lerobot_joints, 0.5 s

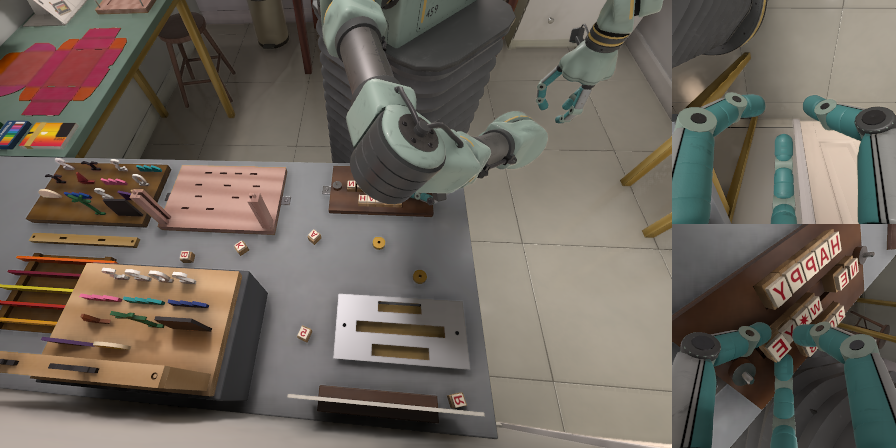R joints 87 35 -116 118 -111 113 54, 273 -234 42, -55 -34 -76, -83 28 48, 24, tips 0 -21 146, 15 9 146, -18 10 147. L joints 92 34 -97 127 -124 101 137, 380 120 109, 0 0 -100, 25 97 0, 39, tips 0 27 147, 24 -13 147, -23 -14 147. Torso joints 344. Base. Camera 524 -612 640, -41 27 -87, 64 77 -7
{"right_j1.pos": 87.3, "right_j2.pos": 35.1, "right_j3.pos": -115.9, "right_j4.pos": 117.6, "right_j5.pos": -111.2, "right_j6.pos": 113.5, "right_j7.pos": 54.1, "right_grip.pos": 17, "right_thumb_x.pos": 0.0, "right_thumb_y.pos": -21.4, "right_thumb_z.pos": 146.3, "right_index_x.pos": 15.2, "right_index_y.pos": 8.6, "right_index_z.pos": 145.6, "right_middle_x.pos": -18.4, "right_middle_y.pos": 10.4, "right_middle_z.pos": 146.8, "left_j1.pos": 92.3, "left_j2.pos": 34.3, "left_j3.pos": -97.3, "left_j4.pos": 127.3, "left_j5.pos": -124.0, "left_j6.pos": 101.4, "left_j7.pos": 137.1, "left_grip.pos": 27, "left_thumb_x.pos": 0.0, "left_thumb_y.pos": 27.4, "left_thumb_z.pos": 146.5, "left_index_x.pos": 23.9, "left_index_y.pos": -13.4, "left_index_z.pos": 146.7, "left_middle_x.pos": -23.4, "left_middle_y.pos": -13.7, "left_middle_z.pos": 146.7, "t1.pos": 343.7, "forward.pos": 0.0, "left.pos": 0.0, "turn_left.pos": 0.0}

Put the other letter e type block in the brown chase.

{"right_j1.pos": 87.4, "right_j2.pos": 32.6, "right_j3.pos": -116.9, "right_j4.pos": 122.3, "right_j5.pos": -116.7, "right_j6.pos": 114.7, "right_j7.pos": 65.1, "right_grip.pos": 6, "right_thumb_x.pos": 0.0, "right_thumb_y.pos": -18.1, "right_thumb_z.pos": 145.3, "right_index_x.pos": 15.1, "right_index_y.pos": 8.4, "right_index_z.pos": 145.6, "right_middle_x.pos": -16.6, "right_middle_y.pos": 6.9, "right_middle_z.pos": 145.8, "left_j1.pos": 92.3, "left_j2.pos": 34.3, "left_j3.pos": -97.3, "left_j4.pos": 127.3, "left_j5.pos": -124.0, "left_j6.pos": 101.4, "left_j7.pos": 137.2, "left_grip.pos": 27, "left_thumb_x.pos": 0.0, "left_thumb_y.pos": 27.5, "left_thumb_z.pos": 146.5, "left_index_x.pos": 23.8, "left_index_y.pos": -13.3, "left_index_z.pos": 146.7, "left_middle_x.pos": -23.3, "left_middle_y.pos": -13.6, "left_middle_z.pos": 146.8, "t1.pos": 343.7, "forward.pos": 0.0, "left.pos": 0.0, "turn_left.pos": 0.0}
